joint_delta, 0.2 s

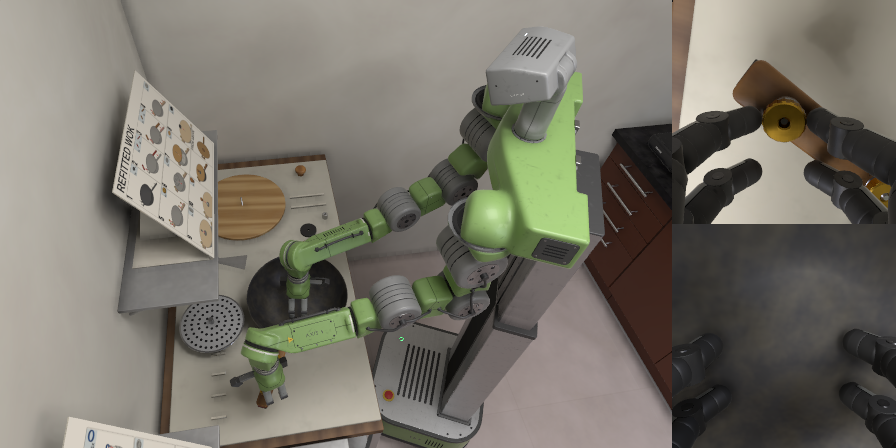R joints -40 24 39 23 32 -102 -34, 491 149 31, 1 1 -100, -28 96 1, 70, tips 18 -43 146, 18 43 147, -18 43 146, -18 -43 147. L joints 33 -7 94 1 34 -107 132, 460 443 103, 0 0 -100, 66 -75 0, 26, tips 18 21 147, 18 -21 147, -18 -22 146, -18 21 146. Torso joints 776. Base. Camera 200 825 1327, 16 -61 -78, -96 -29 2

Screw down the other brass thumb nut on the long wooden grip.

R501507479495494516491505t500500500i500505501m500500500r500491501 L495510491498501499656494t500496499i500506499m500506499r500494499 T499 B500500500
